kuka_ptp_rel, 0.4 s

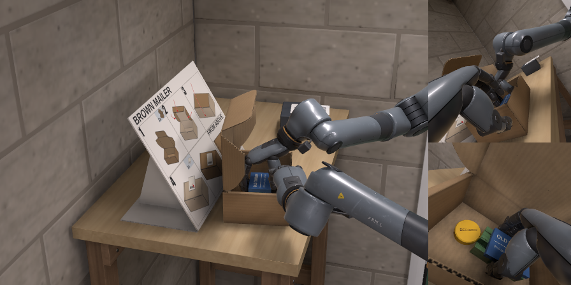R joints 31 28 -39 97 11 -74 55, 641 -110 24, 6 5 -100, 100 -8 5, 49, tips 16 11 124, 26 78 125, 6 77 125, -15 77 121. L joints 27 43 -27 100 112 -49 -57, 567 40 93, 11 -63 -77, -22 74 -64, 42, tips 17 -18 123, 26 -76 124, 6 -76 125, -15 -76 121. Torso joints 668. Base. Camera 598 1235 773, 10 -90 -42, -99 -10 -2

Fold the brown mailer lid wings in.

R: PTP_REL {A1 -0.07, A2 0.02, A3 0.00, A4 0.05, A5 -0.02, A6 0.02, A7 0.01}
R: GRIP(71.5)
R: SET_thumb({thumb_x 0.4, thumb_y -7.9, thumb_z 0.0})
R: SET_index({index_x 1.2, index_y 12.3, index_z 0.1})
R: SET_middle({middle_x 0.0, middle_y 12.3, middle_z 0.1})
R: SET_ring({ring_x -1.3, ring_y 12.4, ring_z 0.0})
L: GRIP(41.3)
